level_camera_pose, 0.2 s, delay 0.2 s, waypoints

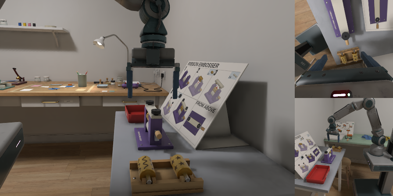R 16 96 533, 1 99 -14, 100 -1 -4, 110. Camera 274, 1 20 98, 100 -3 0
R504524383501599486600499496110

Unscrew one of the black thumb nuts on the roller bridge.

R506525392500600496591498459110
